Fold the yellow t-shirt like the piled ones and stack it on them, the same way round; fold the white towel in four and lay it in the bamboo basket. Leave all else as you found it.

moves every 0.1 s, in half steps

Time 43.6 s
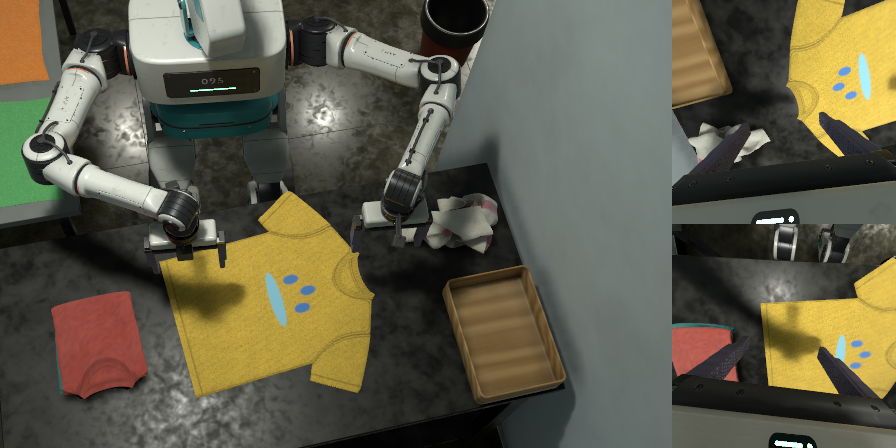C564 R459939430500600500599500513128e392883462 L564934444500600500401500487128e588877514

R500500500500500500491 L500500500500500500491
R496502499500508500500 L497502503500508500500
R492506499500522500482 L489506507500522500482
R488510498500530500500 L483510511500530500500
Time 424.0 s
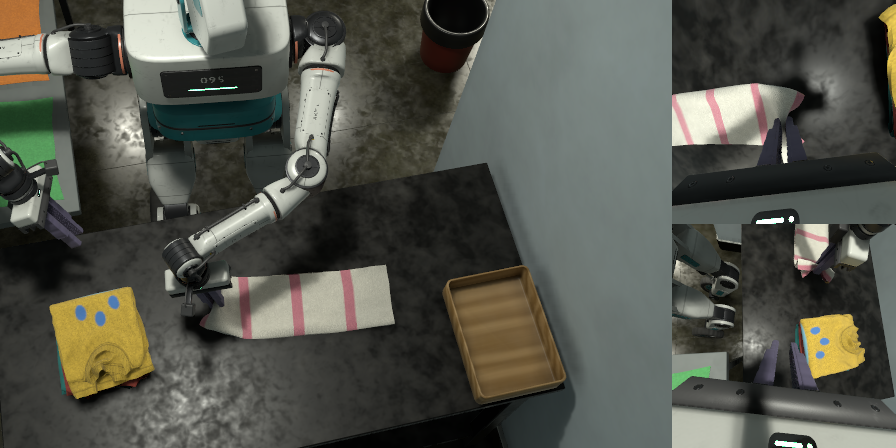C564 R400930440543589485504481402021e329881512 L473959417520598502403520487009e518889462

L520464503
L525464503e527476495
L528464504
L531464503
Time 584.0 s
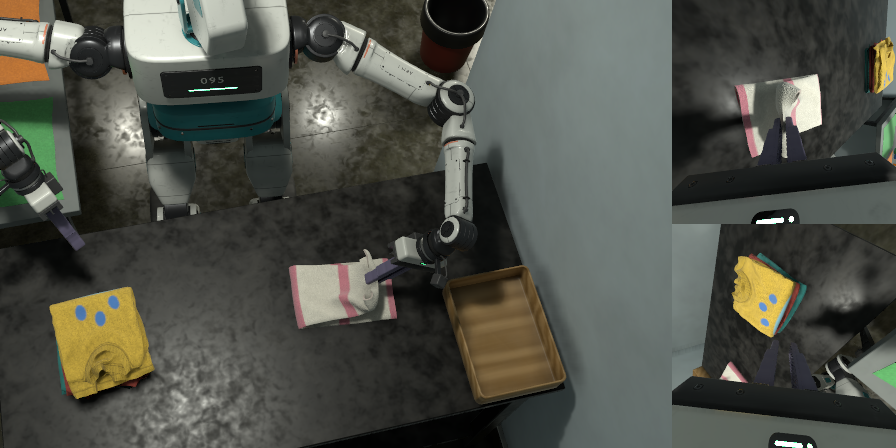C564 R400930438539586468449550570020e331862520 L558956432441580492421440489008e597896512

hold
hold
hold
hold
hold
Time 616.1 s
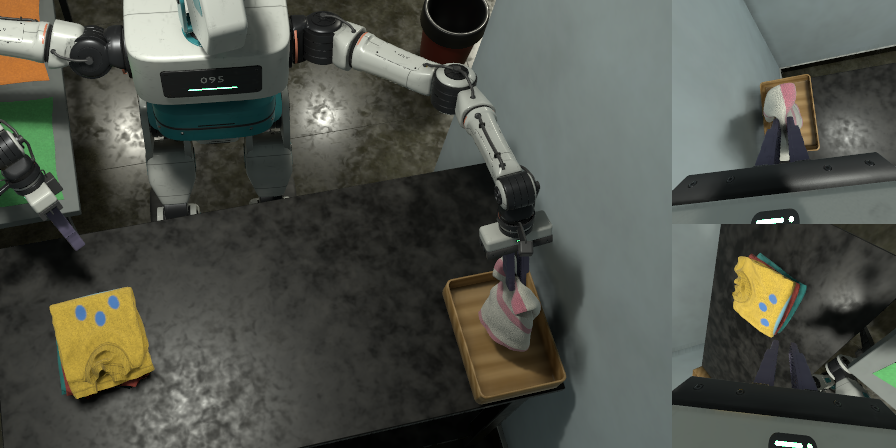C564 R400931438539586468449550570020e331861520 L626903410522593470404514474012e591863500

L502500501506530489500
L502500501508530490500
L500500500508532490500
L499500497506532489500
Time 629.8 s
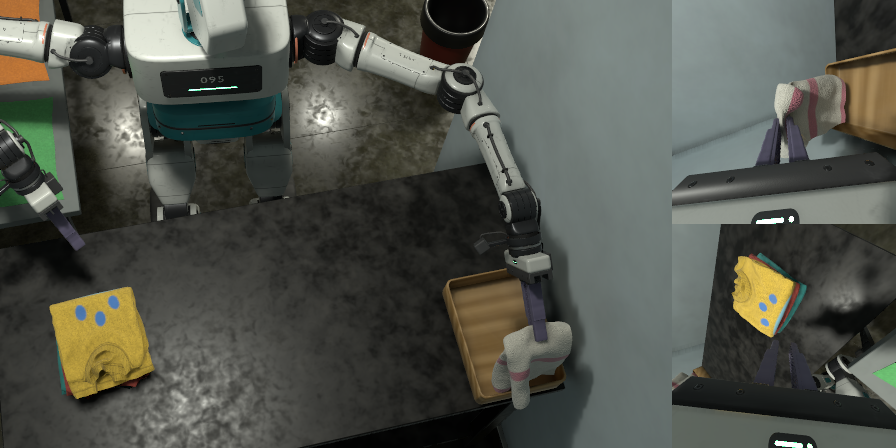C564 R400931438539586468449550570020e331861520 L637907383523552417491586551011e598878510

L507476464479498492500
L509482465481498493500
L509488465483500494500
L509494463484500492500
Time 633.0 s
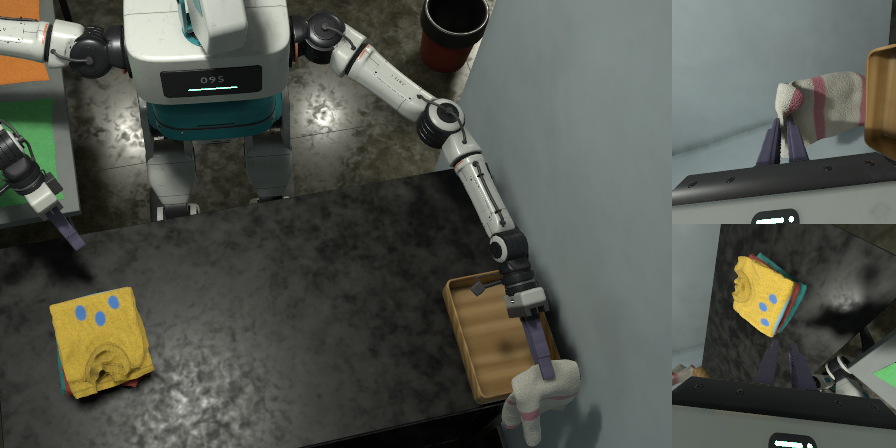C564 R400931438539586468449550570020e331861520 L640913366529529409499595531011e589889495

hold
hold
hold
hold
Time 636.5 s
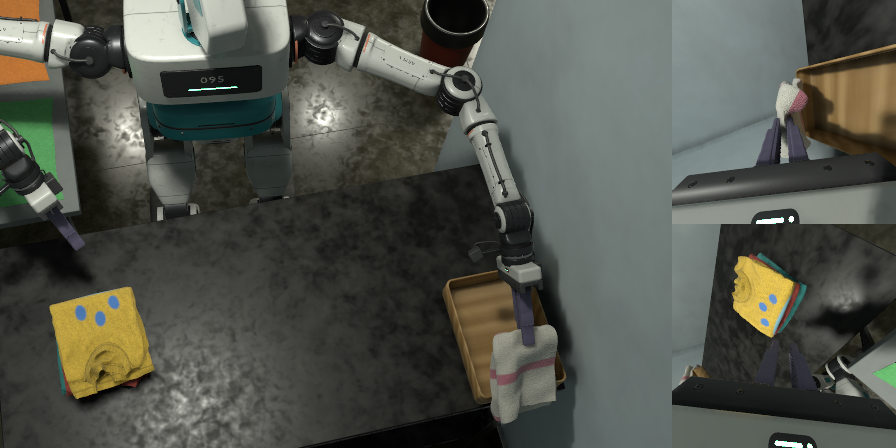C564 R400931438539586468449550570020e331861520 L636928389520561423488579560011e599883512

L495522526513500505500
L495522526513500505500
L495522524513500505500
L494522523513500505500
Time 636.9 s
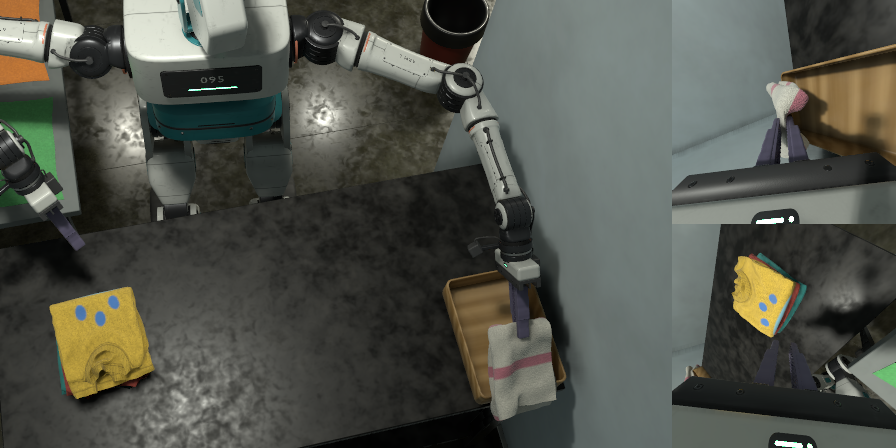C564 R400930438539586468449550570020e331861520 L635933395517568429485573567011e599882514

L494522523513500505500
L495522526513502505500
L495524526511502504500
L495524524512500502500
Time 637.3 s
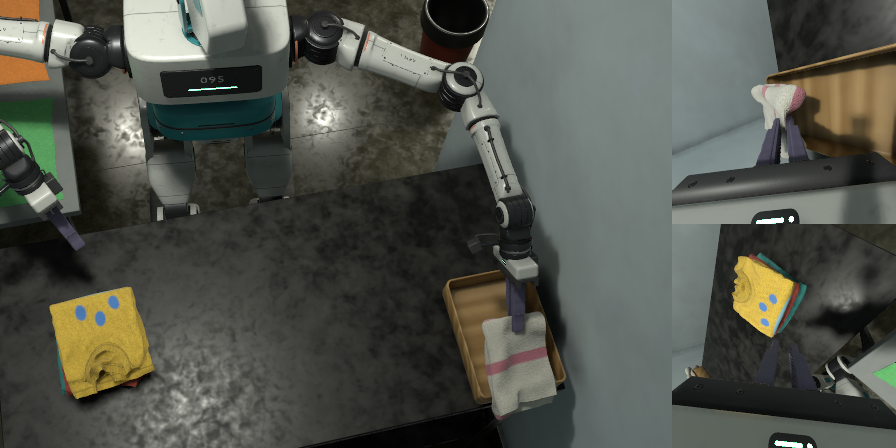C564 R400931438539586468449550570020e331861520 L634938400514575435484566573011e600883515

L495524524514500503500
L496522522513500505500
L494522521511500504500
L494522521512500502500e500492500
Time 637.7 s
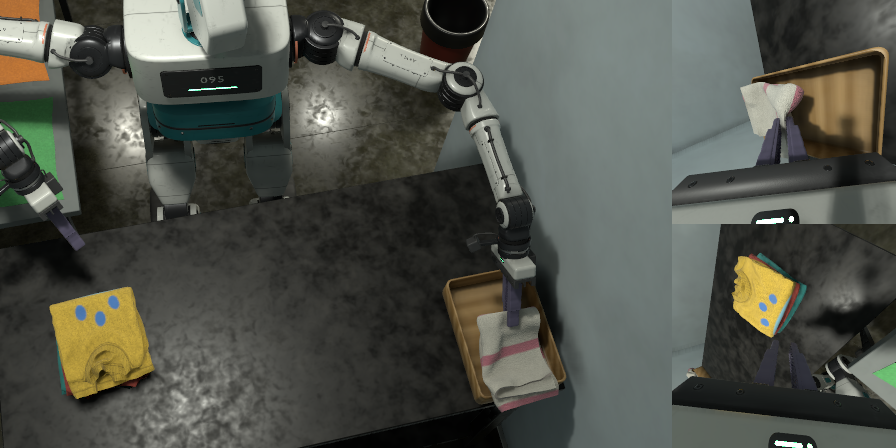C564 R400931438539586468449550570020e331861520 L633943405512580442482559578011e600883515

L495522524514500503500
L494520521514500503500
L495520519514500503500
L495522519514500503500
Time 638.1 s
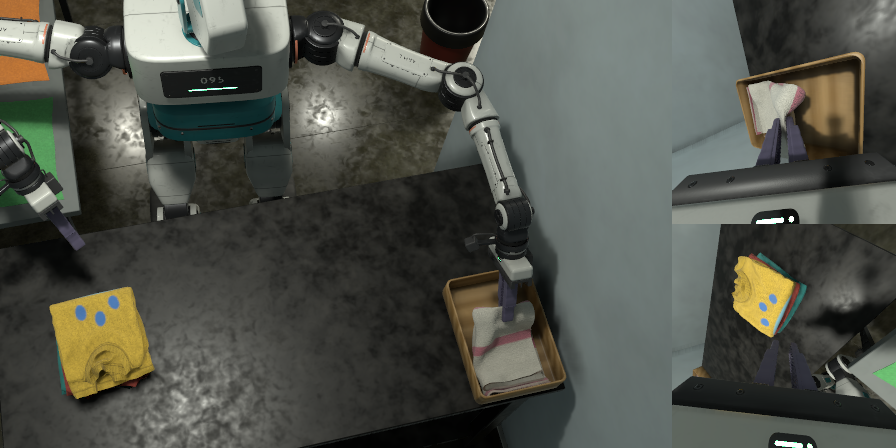C564 R400930438539586468449550570020e331862520 L631948410511586450481551584011e599882514

L495520519512500502500
L495520519512500502500
L495518519512500502500
L496518518510500502500
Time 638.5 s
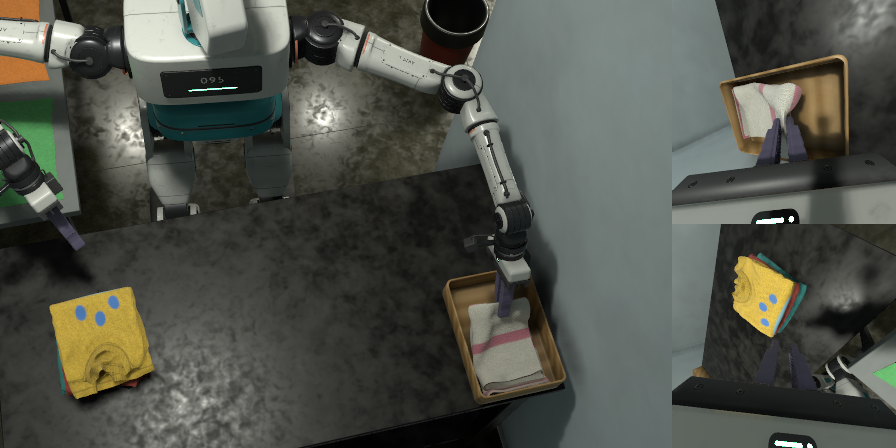C564 R400930438539586468449550570020e331862520 L630952414509590457480544588011e599882513

L496516518508500501500
L496516518507500503500
L497516518507500503500
L496514516508500501500
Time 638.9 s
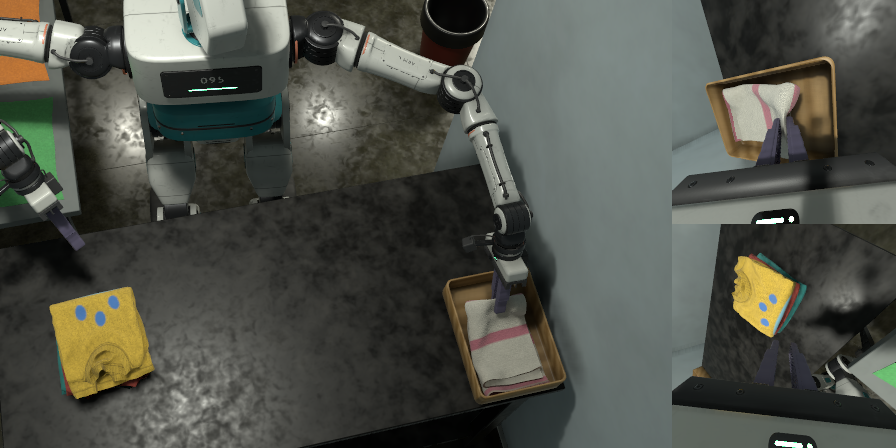C564 R400931438539586468449550570020e331862520 L630955417508592462480539590011e599883513

L495512513508500501500
L495512513
L497512514506500502500
hold
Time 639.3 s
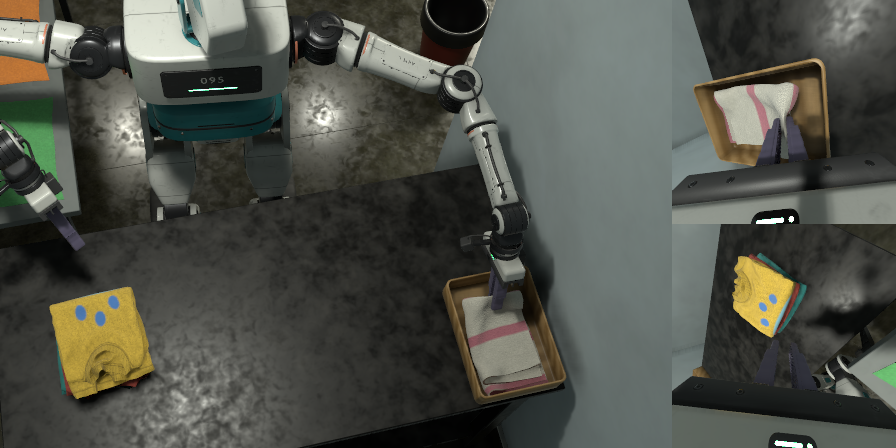C564 R400930438539586468449550570020e331862520 L629958421508594466479535591011e599883513

L499502502
hold
hold
L500506500502500501500
L501514498504502501500
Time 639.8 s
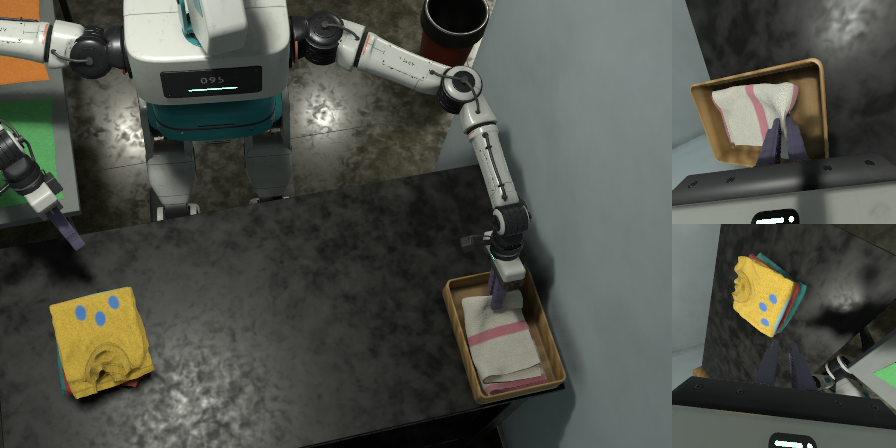C564 R400930438539586468449550570020e331862520 L629959421507594467479534592011e599884513

L499518497506502500500
L501520498506500500500
L501520498506500500500
L501518498
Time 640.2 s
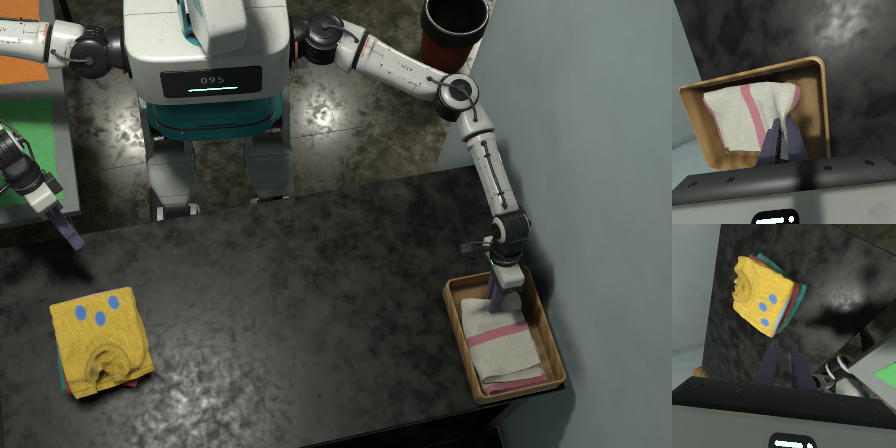C564 R400930438539586468449550570020e331862520 L629963420506595471479530593011e597885509

L498516499504500501500
L500516500506500502510
L500512500506500500509
L500508500506500500517
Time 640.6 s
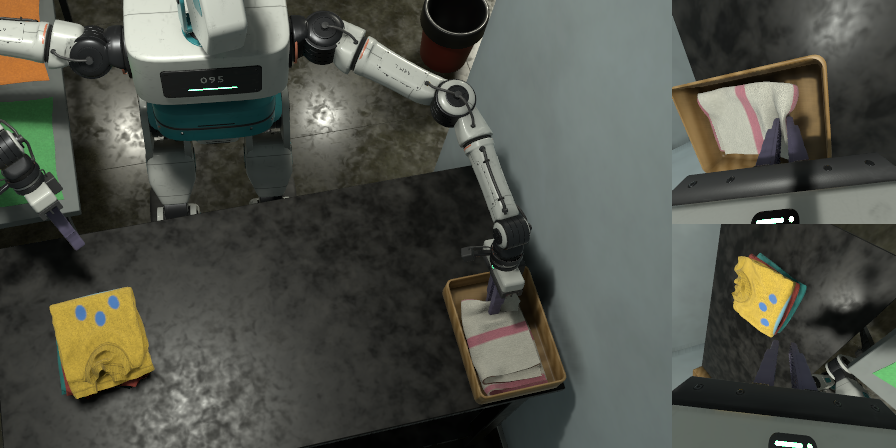C564 R400931438539586467449550570020e331862520 L629965420506596473479527594011e596886506

L499508502507500503500
L499506504507500503515
L497502507508500501500
L498502510510500502520
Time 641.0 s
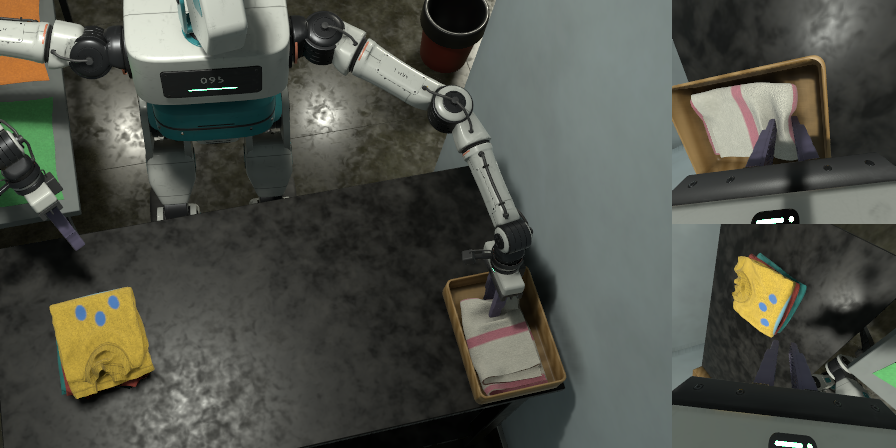C564 R400931438539586468449550570020e331862520 L629966421504598479479522595036e594887502

L498502506508500501500
L499502508506500500500
L498502510
L499500508504500501500
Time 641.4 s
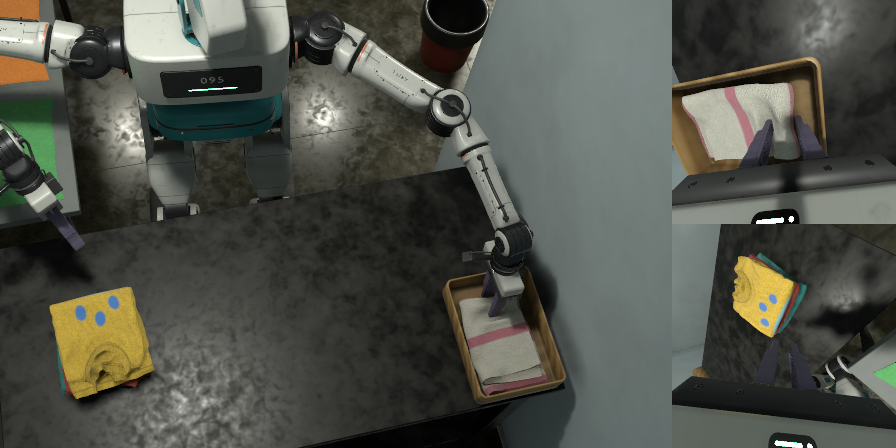C564 R400931438539586468449550570020e331862520 L628966423504598483479517596040e593886501

L500498506
L499494502502500501500
L499488502
L500482500
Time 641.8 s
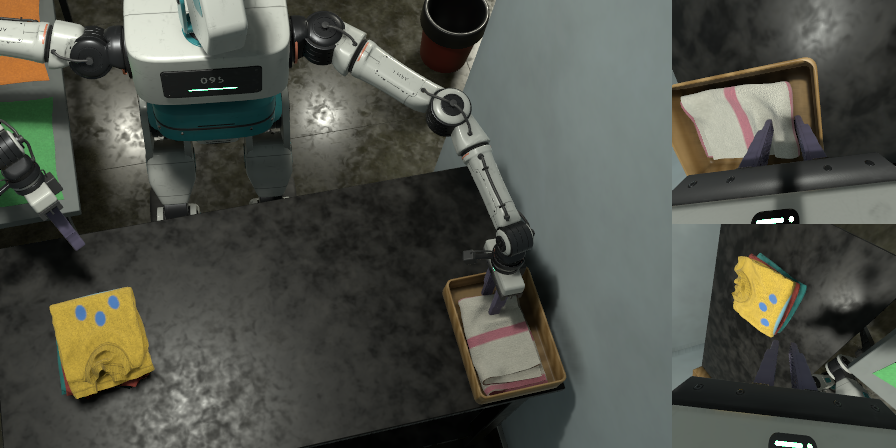C564 R400930438539586468449550570020e331862520 L628965424503599485479516596040e593886501

L500476500
L500470500
L499464502498500499500
L500460500496500499500e510478519
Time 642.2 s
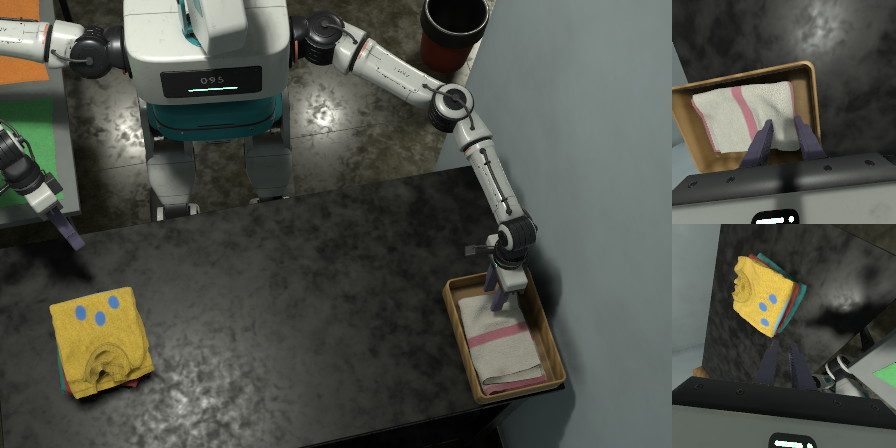C564 R400931438539586468449550570020e331862520 L628958424504599484479516596040e594883502

L501456498494500500500e511476523
L501452498492500499500
L501450498490500498500
L500452496488500498500
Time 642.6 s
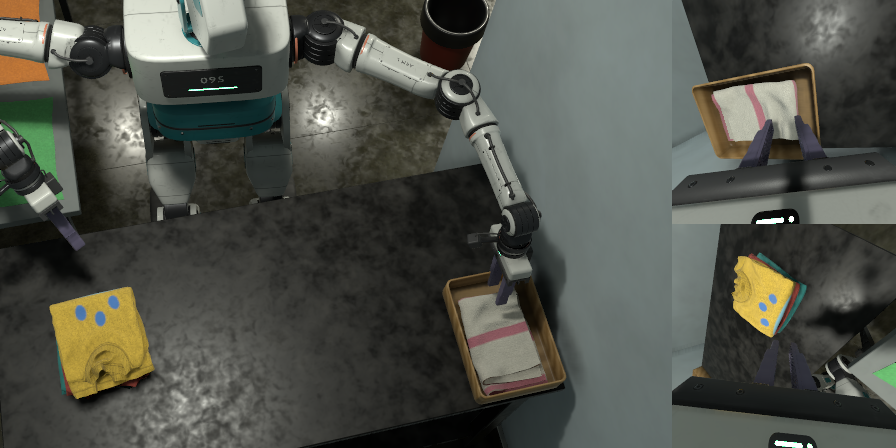C564 R400931438539586468449550570020e331861520 L628948423505597478479523595040e597879508

L500460494486500497500
L500470494488500498500
L501484498492500499500
L500496500
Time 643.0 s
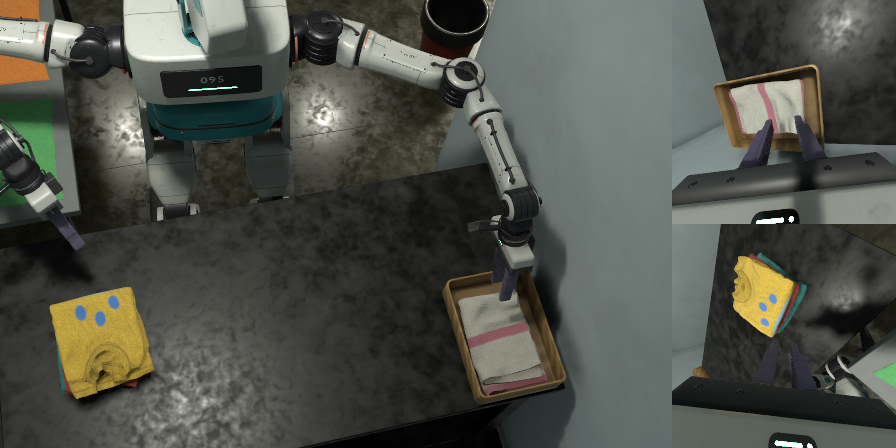C564 R400931438539586468449550570020e331861520 L628941423507595470479531593040e599878514

L500500500500500500500
hold
L498498499500498500503
L491490507502494501500
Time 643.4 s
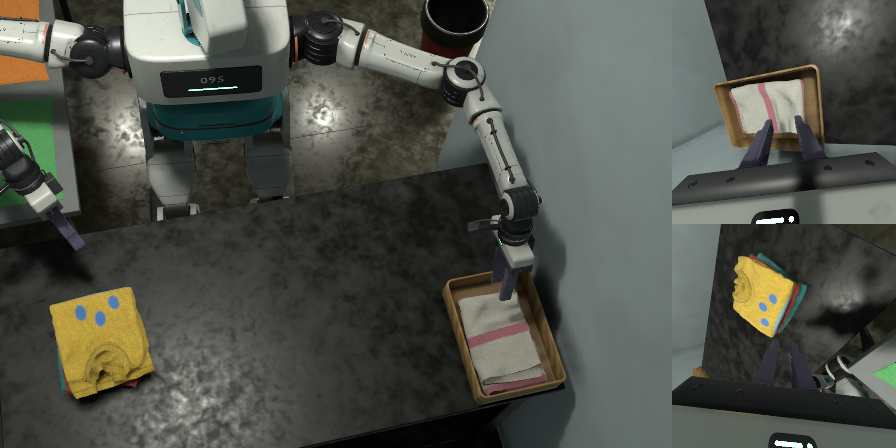C564 R400930438539586468449550570020e331861520 L628941422507595470479531593040e599877514

L481480516503490503507
L470476523504488506500
L463478525504488506504
L457478529503486503500
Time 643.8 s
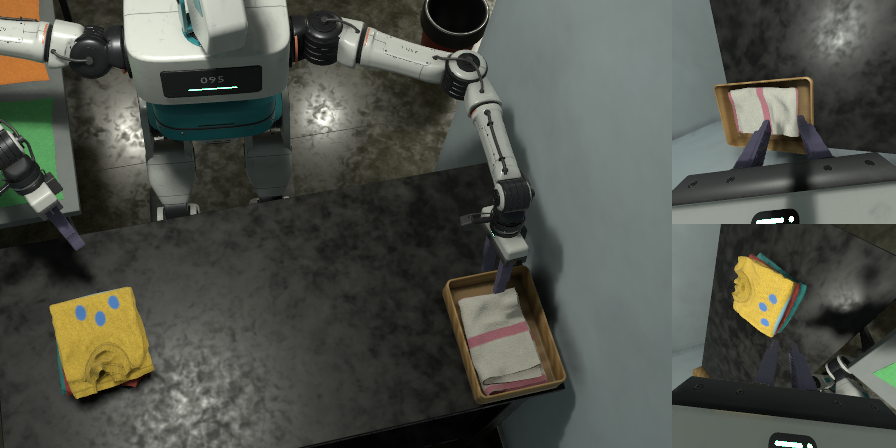C564 R400930438539586468449550570020e331861520 L623937426506596472471528591050e601876518

L454480532503486503504
L449482534504488506500
L446486537504488506503
L443486539505488504500
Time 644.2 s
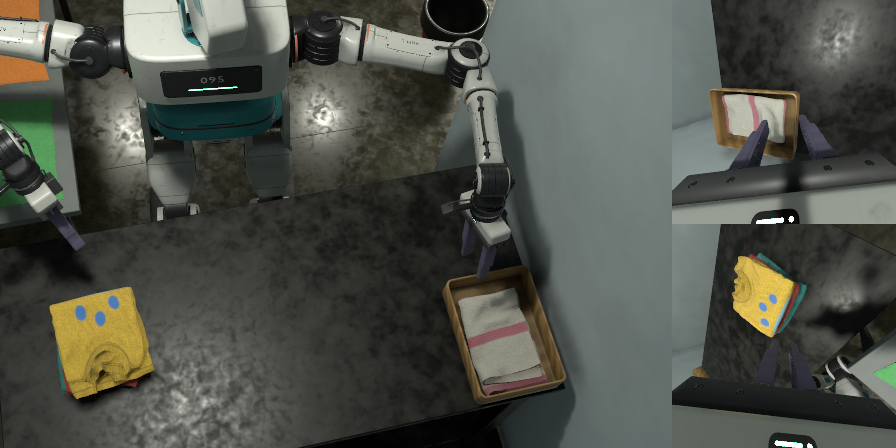C564 R400931438539586468449550570020e331861520 L611932435506597475460525588057e602876526

L443486539504488506504
L441488538504488506500
L441490538504488506503
L442490536504488506500
